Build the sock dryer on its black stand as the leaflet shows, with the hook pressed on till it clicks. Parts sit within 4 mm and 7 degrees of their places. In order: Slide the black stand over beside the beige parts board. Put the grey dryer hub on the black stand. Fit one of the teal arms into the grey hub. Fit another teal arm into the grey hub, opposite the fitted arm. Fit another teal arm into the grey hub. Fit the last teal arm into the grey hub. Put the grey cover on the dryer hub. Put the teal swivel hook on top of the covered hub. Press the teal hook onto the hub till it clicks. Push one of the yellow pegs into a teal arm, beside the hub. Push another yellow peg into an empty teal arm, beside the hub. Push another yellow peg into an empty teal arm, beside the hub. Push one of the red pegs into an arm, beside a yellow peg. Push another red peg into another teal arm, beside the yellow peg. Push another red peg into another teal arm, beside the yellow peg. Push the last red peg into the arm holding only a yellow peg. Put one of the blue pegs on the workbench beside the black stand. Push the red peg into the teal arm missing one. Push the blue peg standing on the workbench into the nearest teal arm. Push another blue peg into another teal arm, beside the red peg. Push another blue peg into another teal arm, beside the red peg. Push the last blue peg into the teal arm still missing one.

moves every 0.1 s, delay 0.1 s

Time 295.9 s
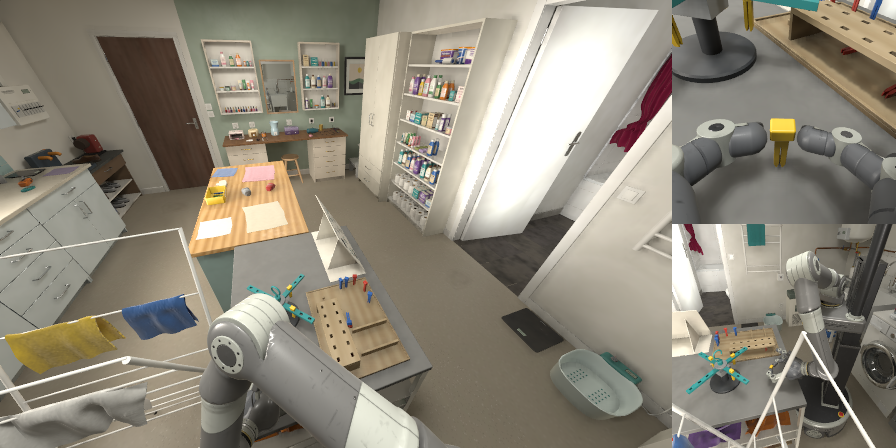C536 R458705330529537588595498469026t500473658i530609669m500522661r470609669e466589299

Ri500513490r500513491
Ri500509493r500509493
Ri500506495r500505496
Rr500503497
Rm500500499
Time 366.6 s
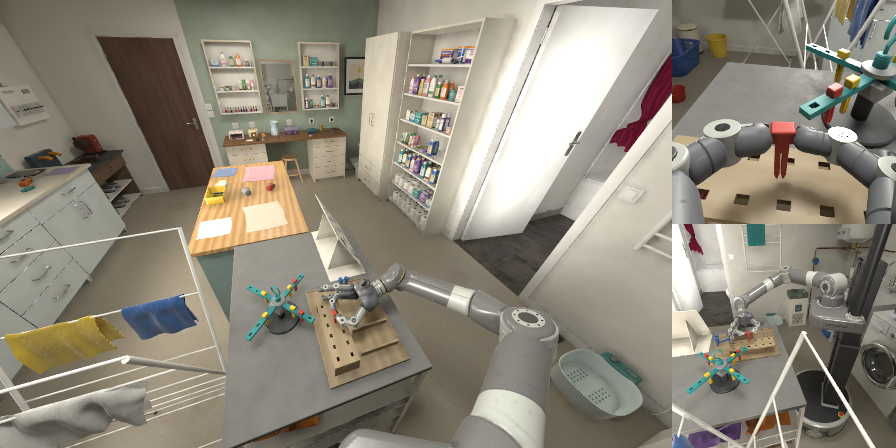C536 R499684368412525461460501591015t500479657i530599675m500517660r470599675e614631320

R500500499
hold
R500501500
R501503500500500503500
R502505500499500505500
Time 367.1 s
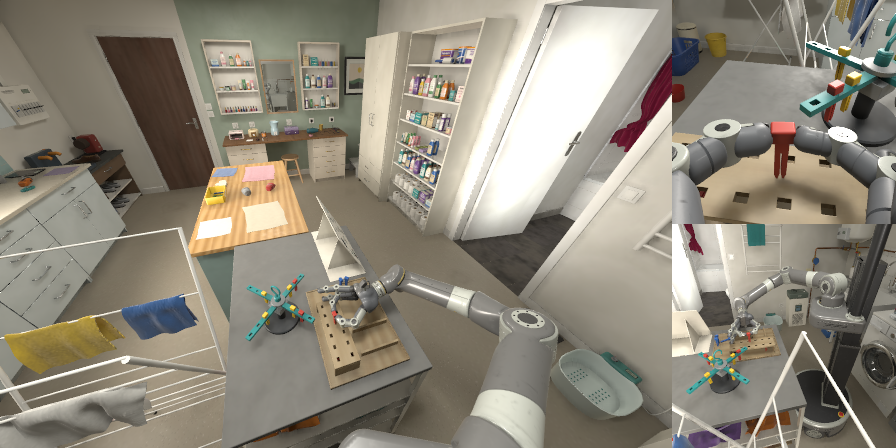C536 R499685368411524461459500591015t500479657i530599675m500517660r470599675e614632320

R502505500499500504500
R501504500
R500503500
hold
hold
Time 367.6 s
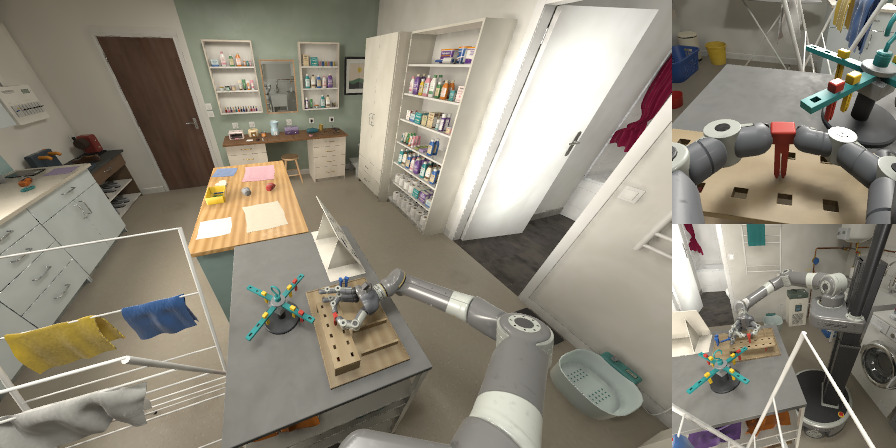C536 R500687368410520460459500591015t500479657i530599675m500517660r470599675e614635320

hold
R500501500
hold
Rm500494497
Rt500501499m500498499
Rt500499500m500501500
Rt500498500m500502500
Rt500496500m500503500
Rt500495500m500504500
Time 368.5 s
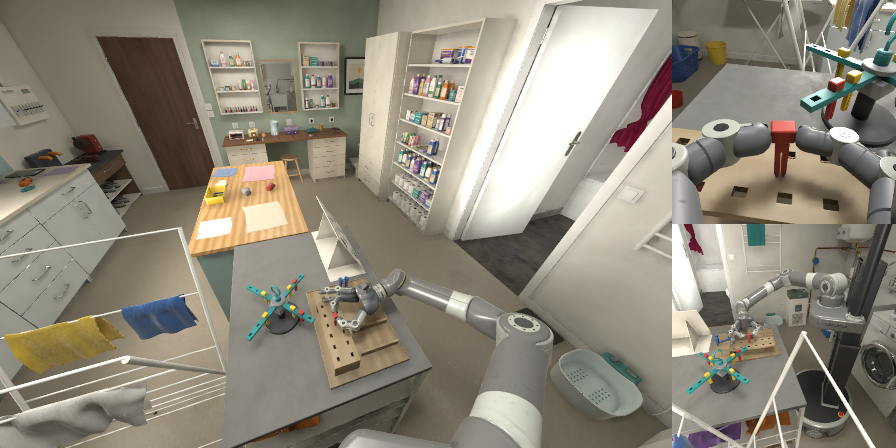C536 R500687368411521460459500591019t500477658i530599675m500519660r470599675e614635320

Rt500495500i500512492m500506500r500512492
Rt500497500i500515491r500519488
Ri500516490r500519487
Ri500513490r500514490
Ri500507494
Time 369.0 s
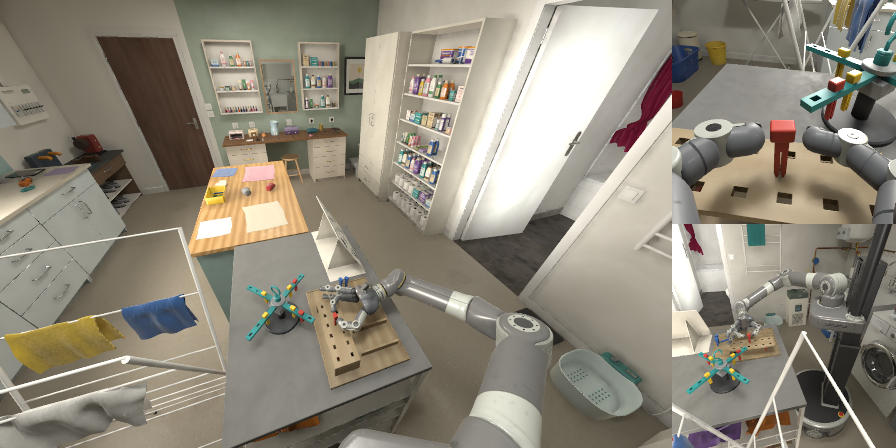C536 R500687368410520460459500591030t500472657i530616664m500525660r470618663e614636320

Rr500505496
Ri500505496r500503497
Rr500502498
Ri500505496r500502498
R500498500i500504496r500504496
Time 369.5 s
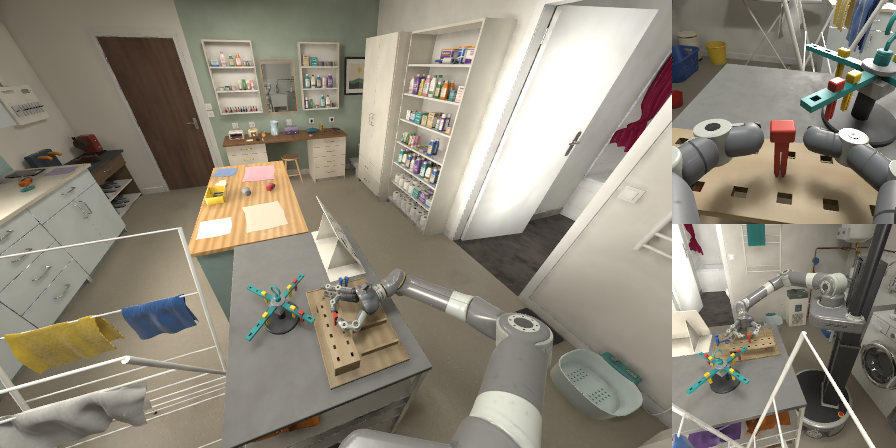C536 R500687368410520460459500591031t500472657i530621660m500526660r470621660e614636320

R502491500i500503497
R504484501i500504496
R505483502r500503497
R504486502
R502492501
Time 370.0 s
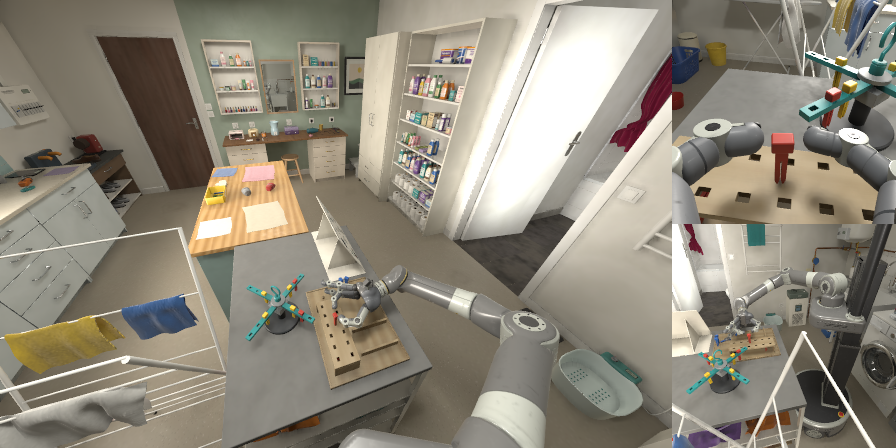C536 R501681368410521460460500591031t500472657i530621660m500526660r470621660e615631319

Rr500503497
hold
hold
Rt500498503m500502502r500503497
Rt500486513m500516513
Rt500463521m500540520r500503497
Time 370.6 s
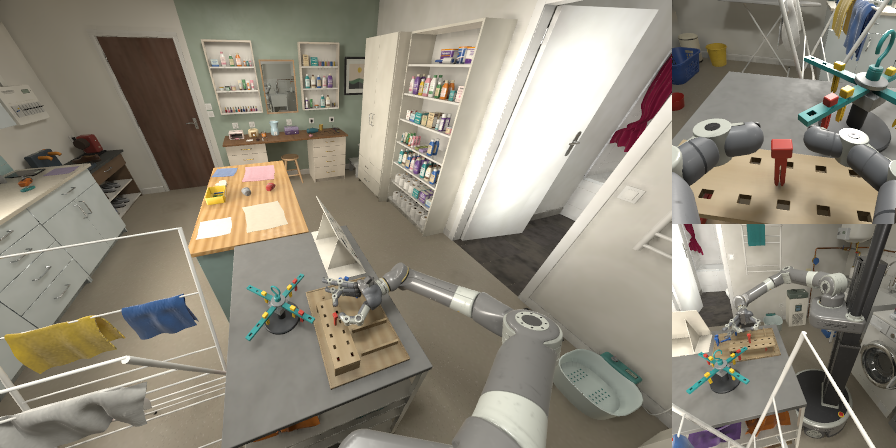C536 R502679368410520460459500591039t500468662i530621660m500530665r470619662e615631319

Rt500448516m500550515r500503497
Rt500451506m500542505r500503497
Rt500469498m500528498r500503497
Rt500485496
Rr500505496
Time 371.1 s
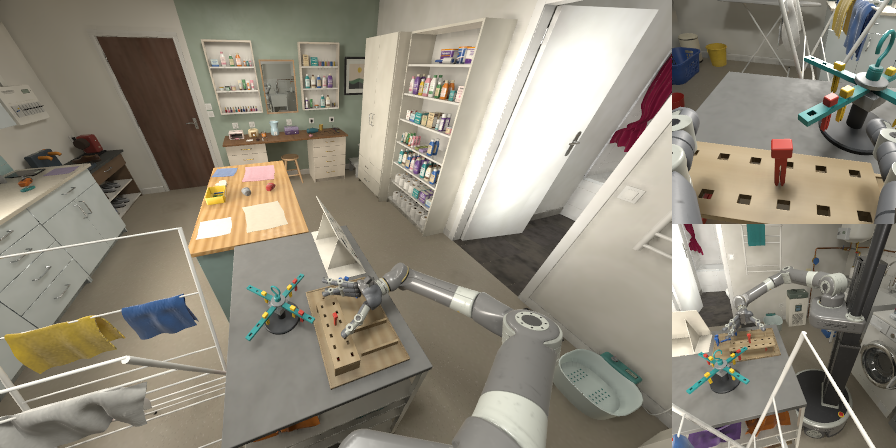C536 R502679368410520460459500591153t500410677i530621660m500590679r470616665e615631319

hold
R500499500502501497500t500507500i500503497m500491500r500509492
R500496500505502491500t500512500m500487500
R499493499508502485500t500512500r500504496
R499493498509503481500t500509499m500491499e501451496
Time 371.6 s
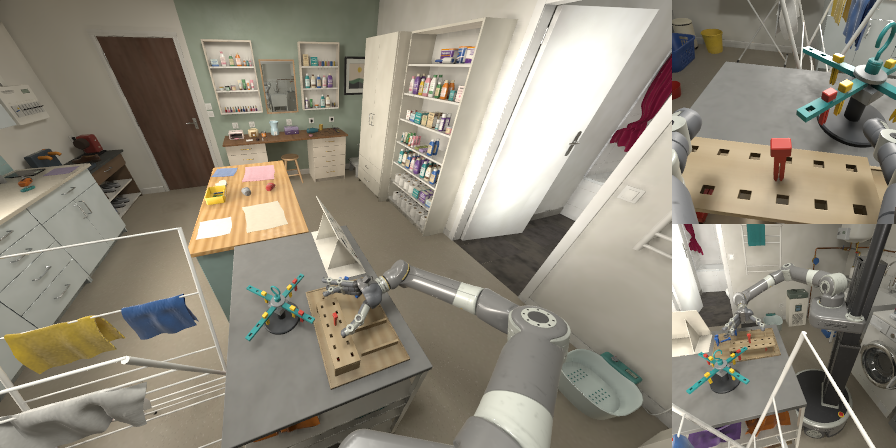C536 R501678368413534464461498592136t500419676i530621661m500579679r470621660e616621318

R499493498509503479500t500507499m500490499
R499492499510503479500t500506500m500489500
R498492499510503479500t500506500m500489500
R497491498509504479500t500507500m500488500
R498493498508506480500t500508500m500489500
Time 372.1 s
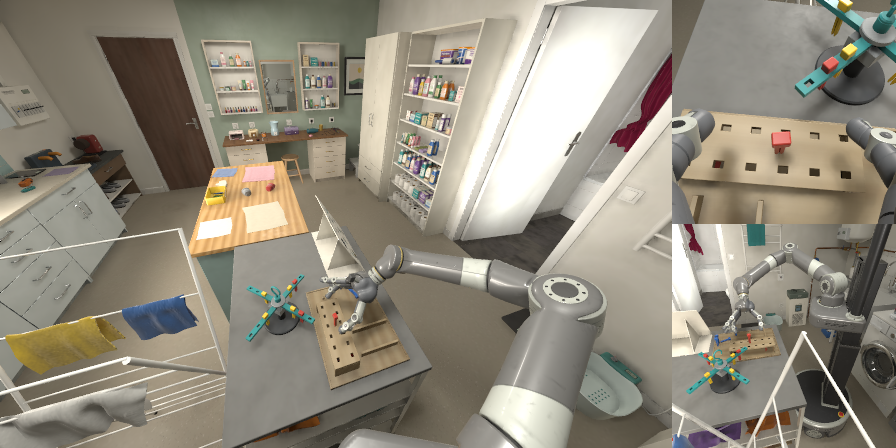C536 R501675368435574481468497595107t500430676i530620661m500560678r470620661e609588315

R498495498507510482500t500508500m500488500
R498496498505514484500t500508500m500488500
R498497498504516485500t500508500m500488500
R497497498504516485500t500509500m500488500
R497498498503515485500t500510500m500488500
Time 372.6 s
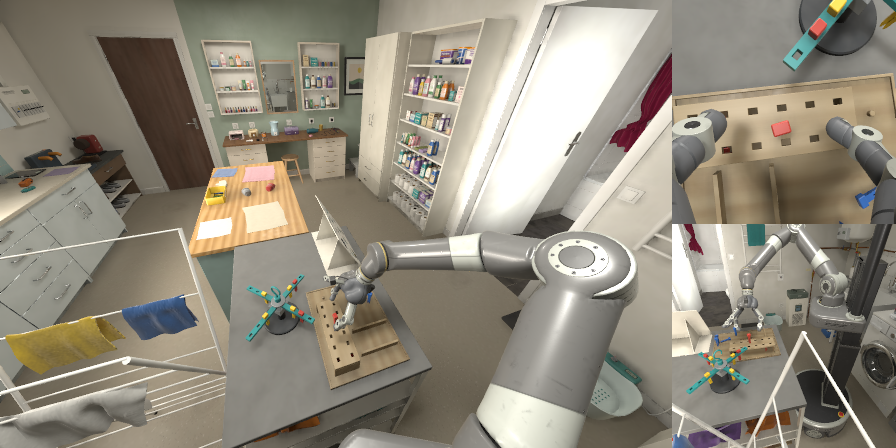C536 R500674368456590501491495599081t500440676i530620661m500544678r470620661e589559308

R497498499501514485500t500510500m500488500e451465490
R497498499500515485500t500509500m500488500
R498498499500514486500t500511500m500488500
R497498499500512488500t500512500m500488500
R498499500499513491500t500512500m500495500
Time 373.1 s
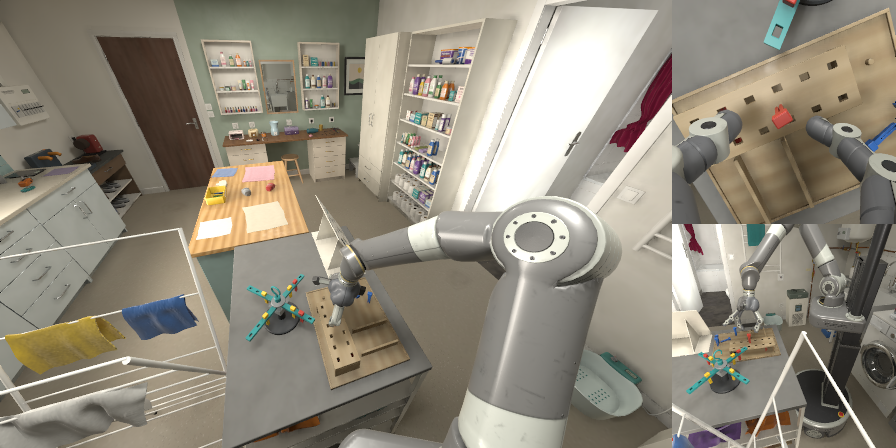C536 R500674367482598510517493598048t500455676i530620661m500526678r470620661e564544304

R500501500499516494500t500512500m500494500
R500502500499518496500t500513500
R499502500499520496500t500513500
R499502500499522496500
R499502500499522496500t500507498i500503497m500488496r500503497
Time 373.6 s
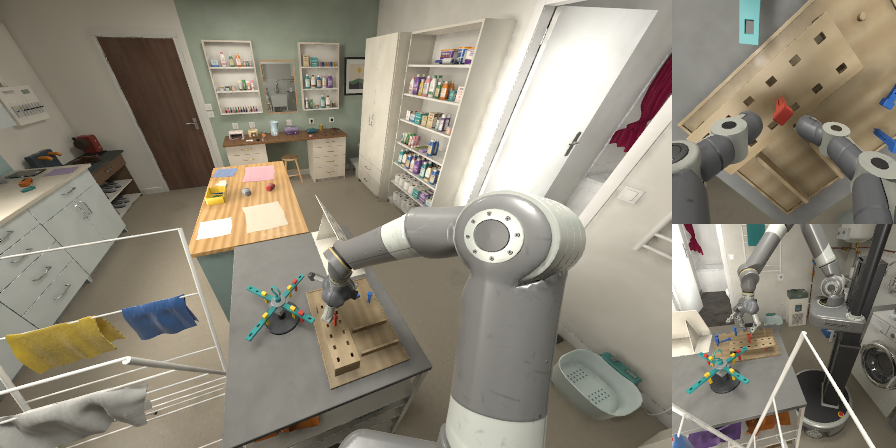C536 R500675367495599511551493586025t500472676i530620661m500520678r470620661e552541303

R500502500498522496500t500504500i500504496m500500499r500504496
R500503500497522497500t500508498i500503497m500492497r500504497
R500503501497522497500t500503501i500503497m500506502r500503497e491504507
R500503501497521497500i500503497r500505496
R500502501498518497500t500499501i500503497
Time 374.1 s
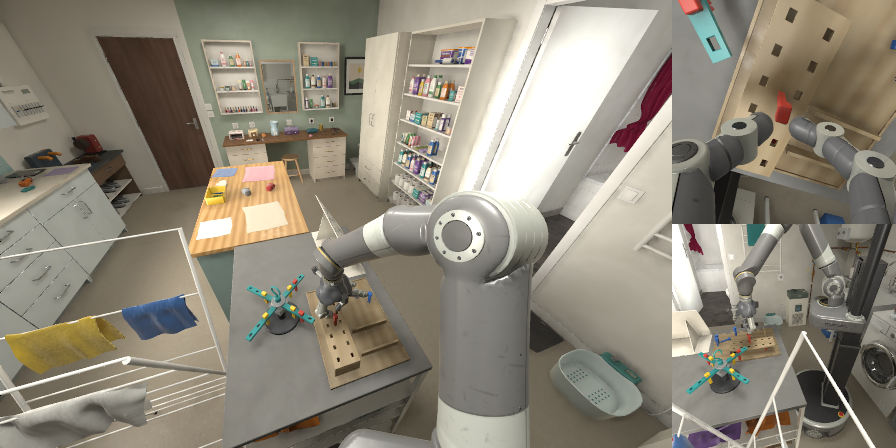C536 R500676367505600505584493554018t500478676i530618663m500519678r470623658e545543306

R500501500498513498500i500507494
R500500500499507499500
Ri500508493
Ri500503497
R500500500500500500500
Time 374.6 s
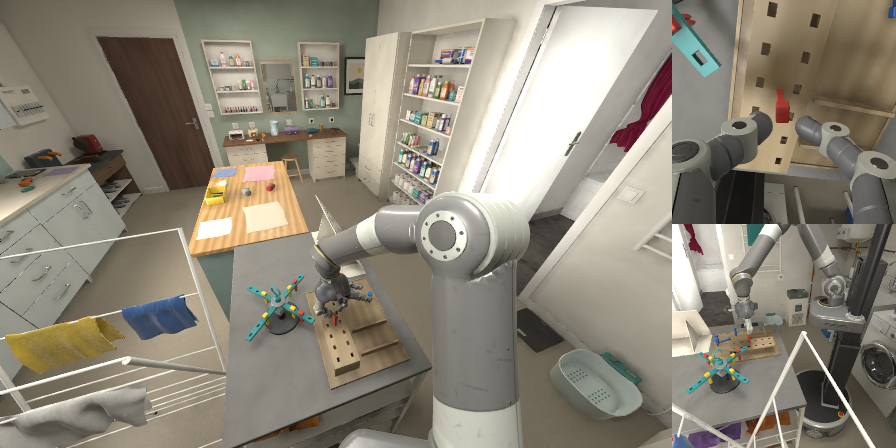C536 R500676368507600503588492546019t500478676i530625657m500520678r470624657e543543307

hold
hold
R501509499
R501517499
R500518500
R500514500
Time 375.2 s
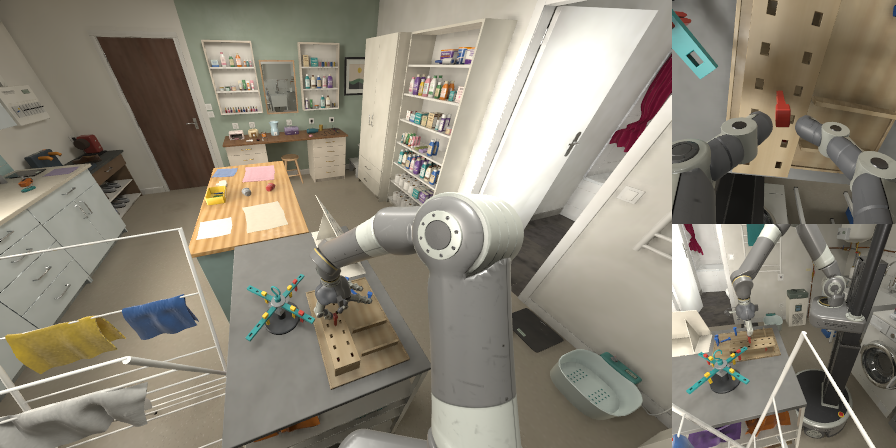C536 R500681367507600503588492546019t500478676i530625657m500520678r470624657e542546310

R500507499
hold
hold
hold
Rt500505500m500496500
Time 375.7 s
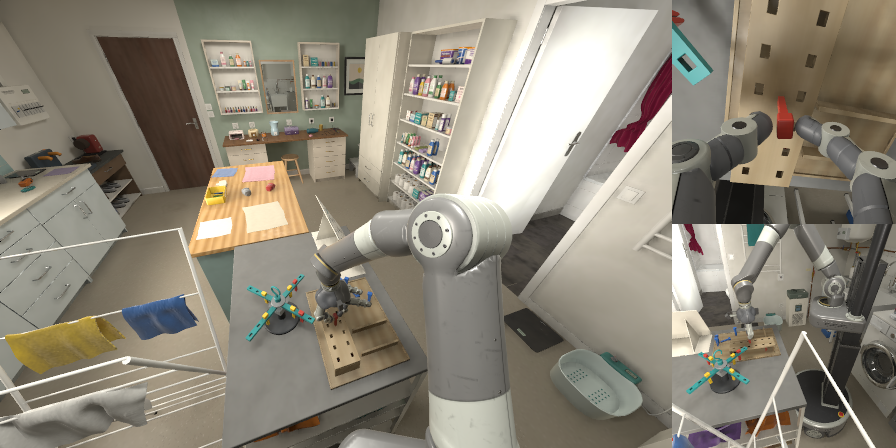C536 R500684367507600503588492546019t500478676i530625657m500520678r470624657e542546311

Rt500506500m500495500
Rt500506500m500495500
Rt500506500m500495500
Rt500506497i500499501m500490496r500499501
Rt500517492i500494506m500473487r500496504
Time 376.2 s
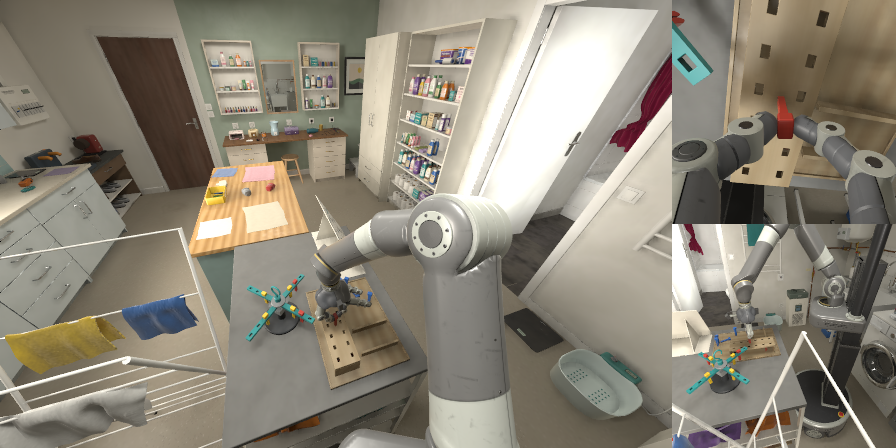C536 R500684367507600503588492546010t500483677i530625657m500517679r470624657e542546311

Rt500527485i500493506m500458474r500493506
Rt500529483i500493506m500455471r500491507
Rt500529484i500492506r500491507
R500498500i500492506r500494504
R500495500i500492506r500497502
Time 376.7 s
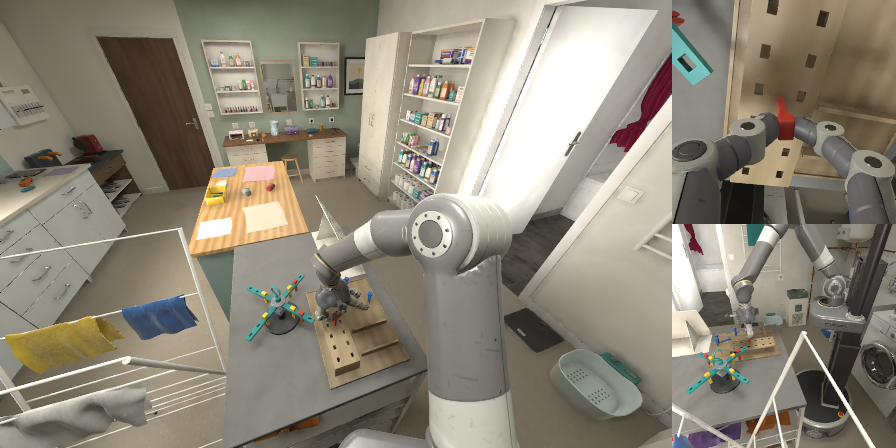C536 R500683367507600503588492546007t500485675i530612667m500515678r470607671e542546311

R499485500500503500500i500492505
R496475500500507500500i500493505
R486472499500511500500
R474475497500514500500i500496502r500502498e491496493
R458483497501518500500i500502499e483502501
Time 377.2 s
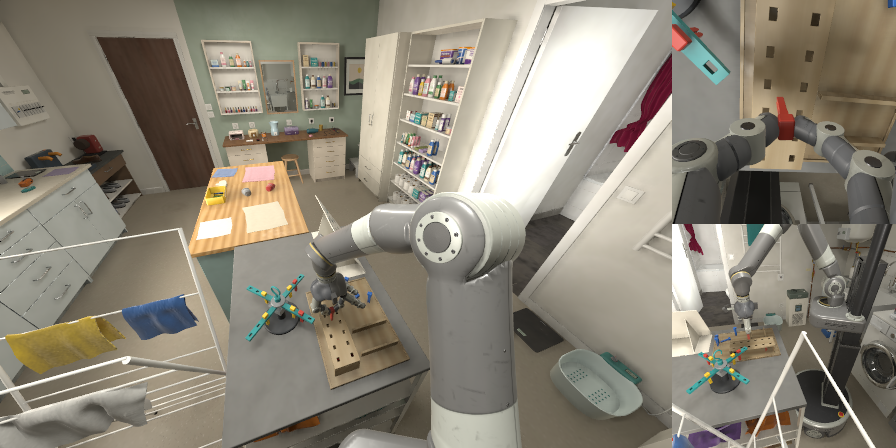C536 R494672367507600503595492531007t500485675i530604673m500515678r470605672e540543305

R447491496501521500500i500502498
R441495496500522500500i500499500
R440496496500522500500
R440496495501522500500i500495502m500455471
R441495495501522500500i500495503
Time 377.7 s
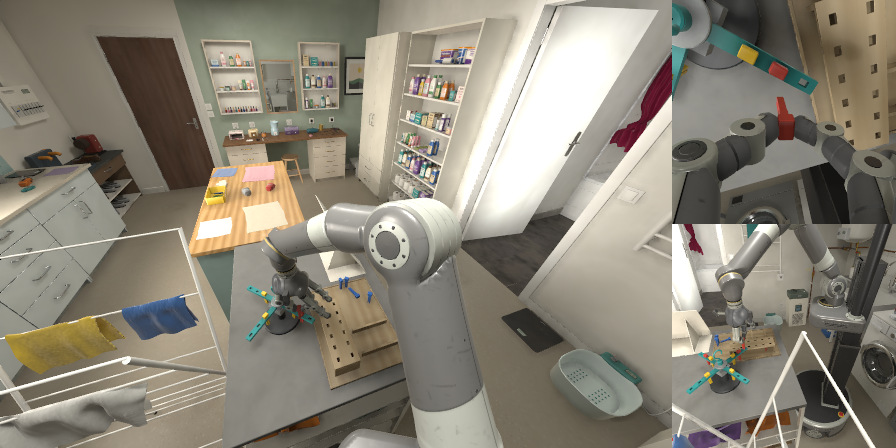C536 R462668364508600500599492489007t500485675i530602673m500515678r470602674e522549310

R441495495501521501500i500495503e466518508
R444496495501520501500i500495502e467520507
R454498496501517500500i500498500e470518504
R464500497501514500500i500499500
R477506498501508501500t500528485i500498500
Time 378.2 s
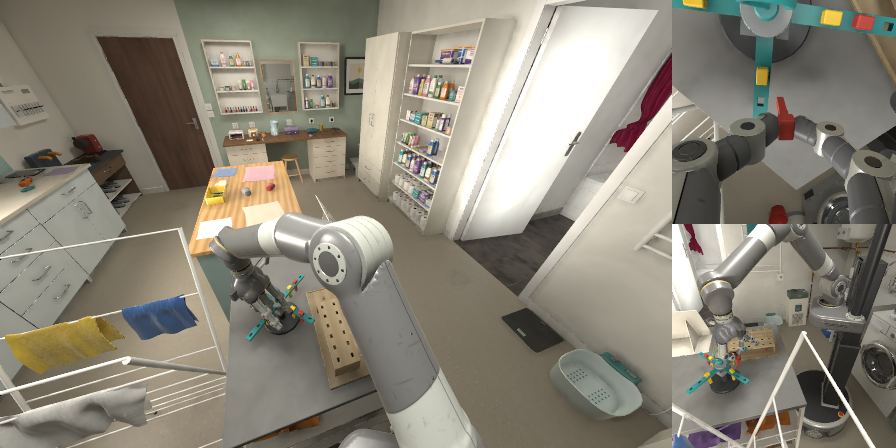C536 R434666362509600498589491454007t500485675i530596675m500515678r470602674e504559313

R489511499
R497512500500500501500
R500511500
R501506500
R501501500
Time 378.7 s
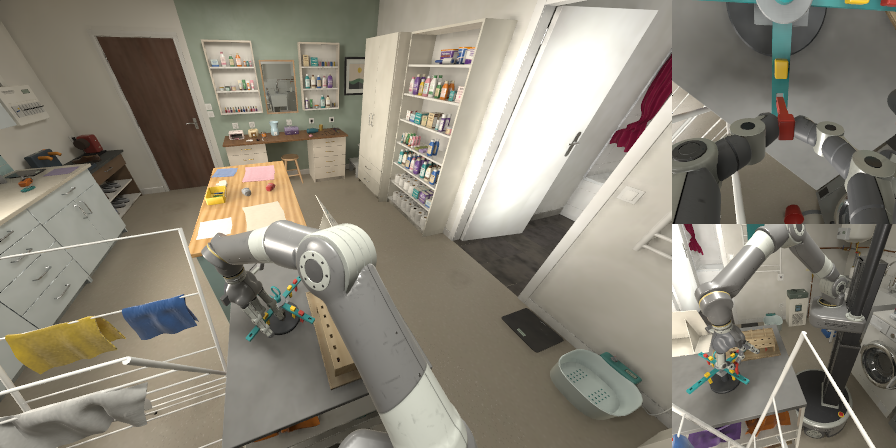C536 R431672361508600498588492452007t500485675i530594676m500515678r470602674e501562314

hold
hold
R500502499
R500504498
R500505499
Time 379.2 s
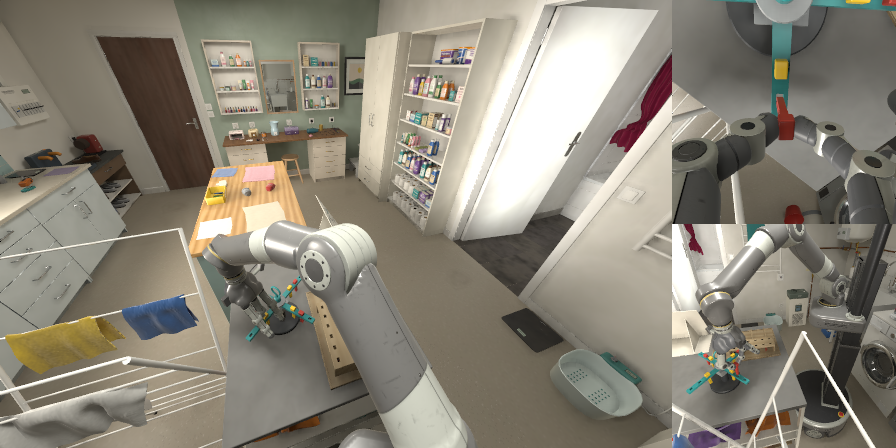C536 R431673361508600498588492453007t500485675i530594676m500515678r470602674e501562314

R500504500
R500506500
R501507500
R501505500
hold
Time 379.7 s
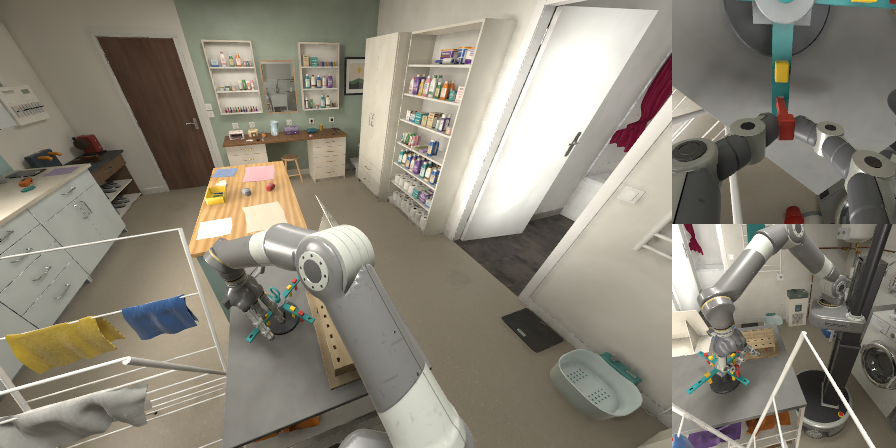C536 R431676361508600498588492452007t500485675i530594676m500515677r470602674e501563315

hold
R500497500
R500493499
R500491499
R500492499
hold
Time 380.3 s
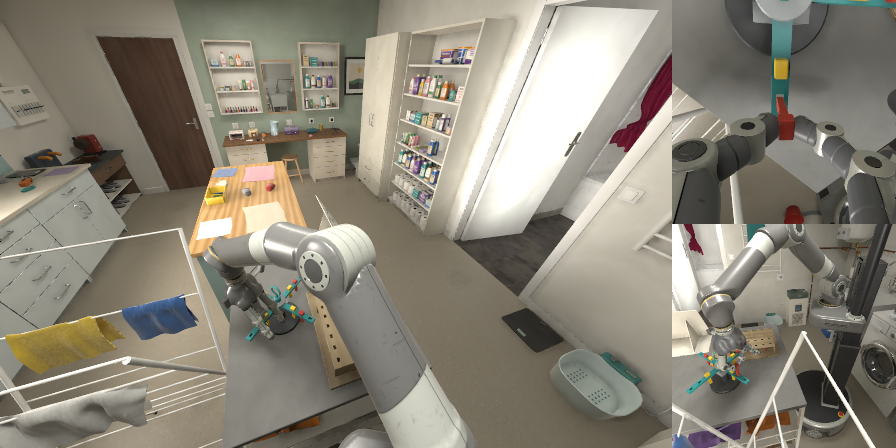C536 R431673361508600498588492453007t500485675i530594676m500515678r470602674e501562314

hold
hold
R499501501499499498500
R499503501499498497500
R499504501
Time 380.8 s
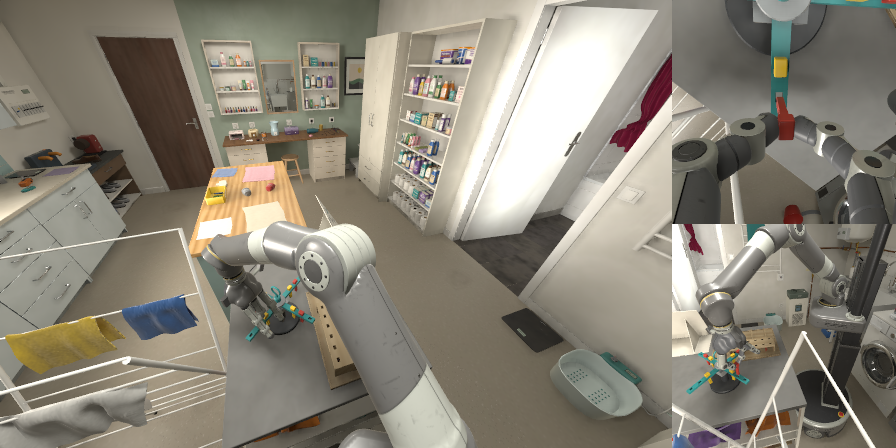C536 R431673361510599498588490454007t500485675i530594676m500515678r470602674e500564314

R500504500500499499500
R500505500
R500507500
R500505501
hold
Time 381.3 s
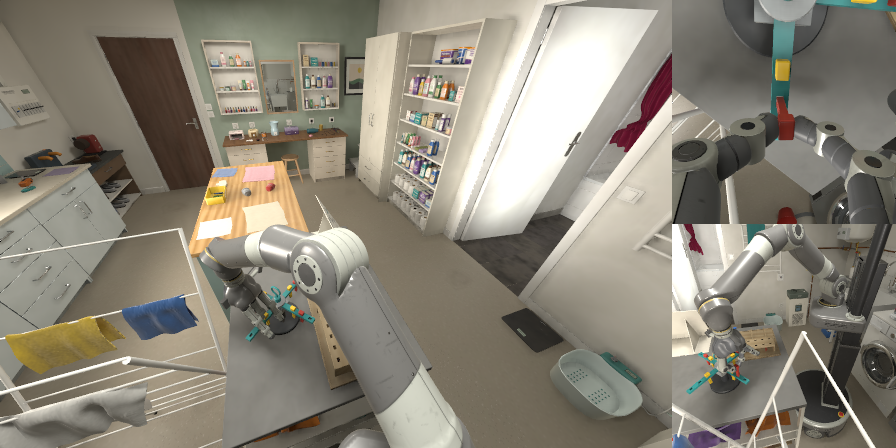C536 R430676361511599498589489455007t500485675i530594676m500515678r470602674e498565315

hold
R501510500
R501520500
R501526500e498512509
R501525501
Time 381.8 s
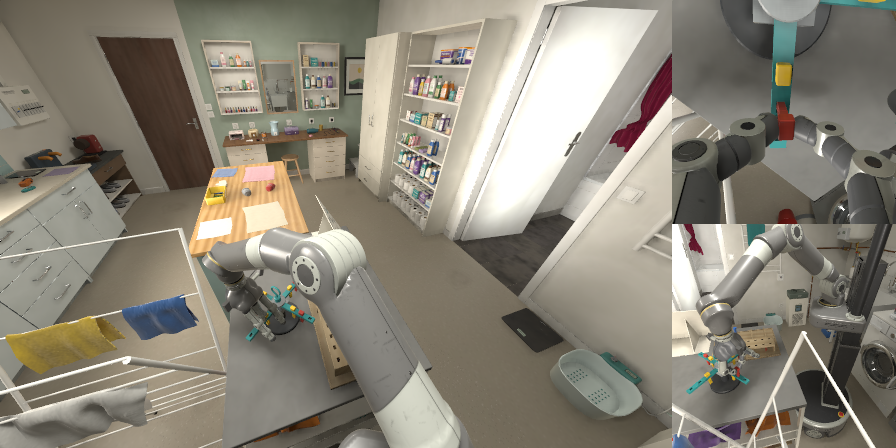C536 R431682362511599498588489455007t500485675i530594676m500515678r470602674e497569317

R501516500
R500505500t500521490m500464480r500505497
Rt500507497m500486495r500502499
Rt500499500m500501500r500501500
Rt500498500m500502500r500499500
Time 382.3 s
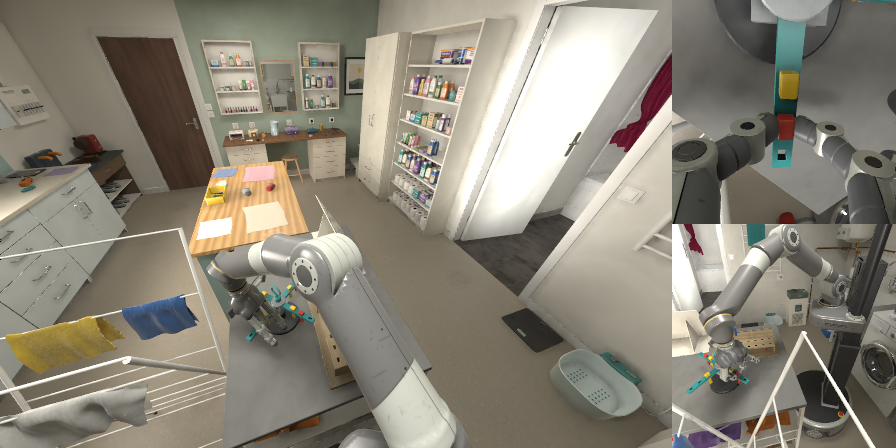C536 R431687362511599498588489455009t500484675i530594676m500516678r470603674e497571319

Rt500497500m500503500
Rr500498502
Rt500497500i500506498m500502500r500501500
Rm500501500
Rt500498500i500511494r500510494
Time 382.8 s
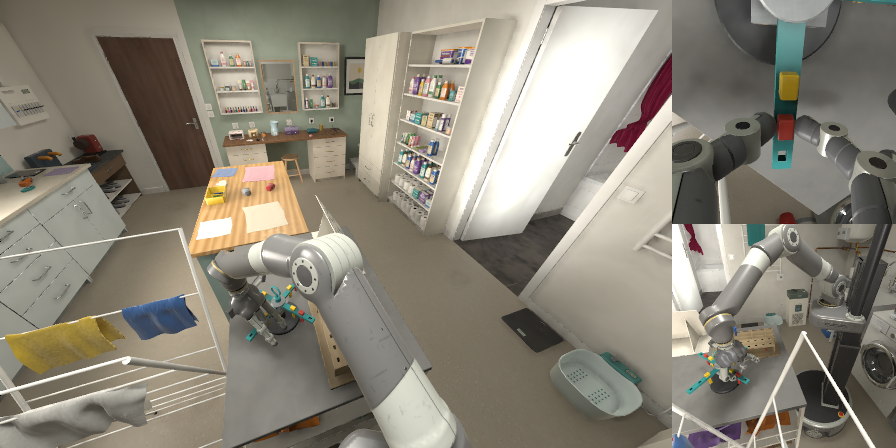C536 R431687362511599498588489455016t500480675i530597675m500520678r470602674e497570319

Rt500498500i500516490r500515490
Ri500516490r500511492
Ri500513492r500513490
Ri500509493
R501498500i500508494r500507494
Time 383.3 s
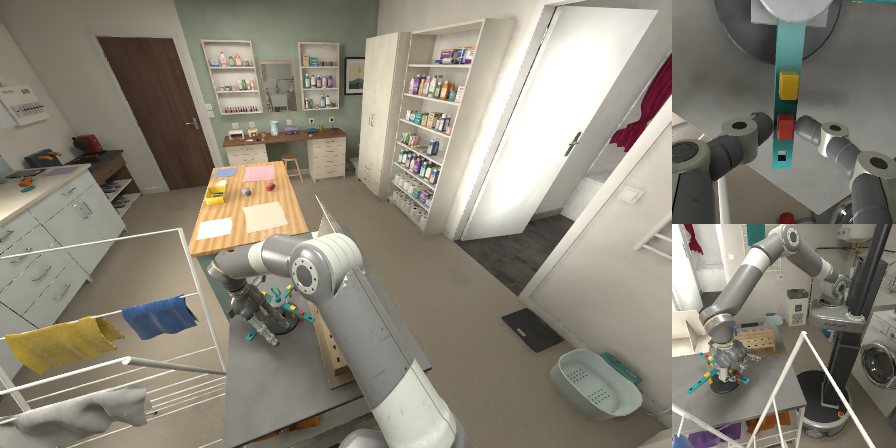C536 R431687362511599498588489455018t500478675i530619662m500520678r470618663e497570319

R502489499500498500500r500505495
R503480498500495500500t500495501m500504500r500504496
R507477496500486500500t500487501i500501499m500513500r500504496
R511479493500475500500t500479500m500521500
R517479492500469500500t500474500m500525500
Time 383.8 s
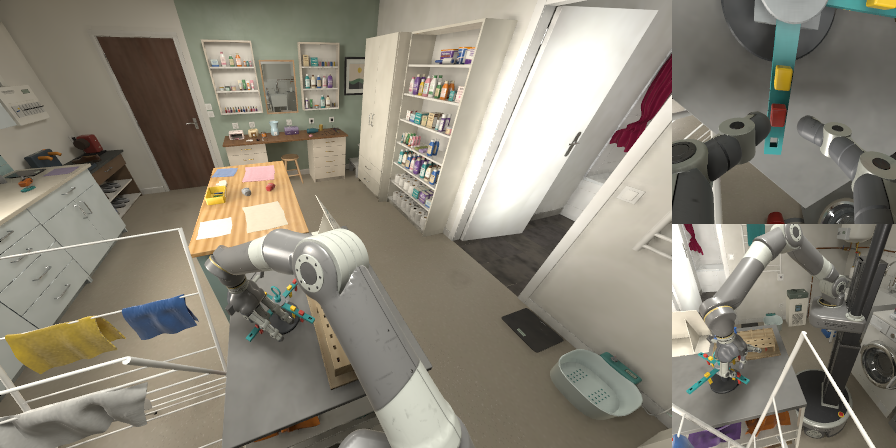C536 R433679360511599500595489470033t500471676i530624658m500527678r470624657e501563315

R522478491500466499500t500480500m500519500
R526481490499464499500r500501500e528477491
R529486490499464499500e530478491
R532491492500464499500e530479489
R534494491500464499500e530480488
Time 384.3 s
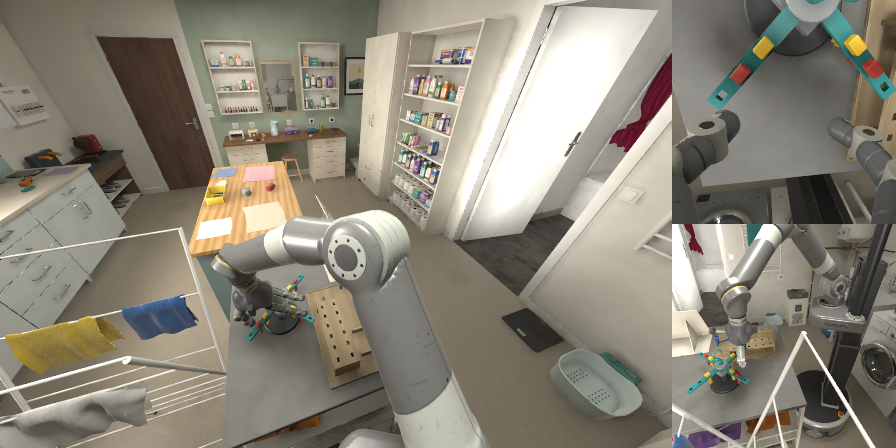C536 R447670356509599507592489537078t500449676i530623658m500550678r470625656e517550309

R535496492500465498500m500501500e529482487
R535497493500465498500e529483486
R534498493500464499500e530484485
R535499493501464499500e529485483
R536500494502465499500
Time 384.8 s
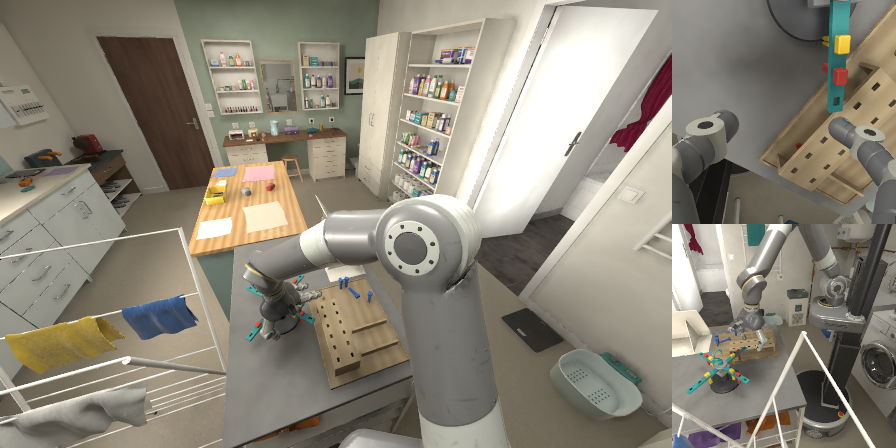C536 R466668351504599514546486588079t500448676i530623658m500550678r470625657e534540300

R535501495503465499500
R534503495505465499500
R533505496507466499500
R530505497507469500500e514490474
R527505498506473502500e508491475
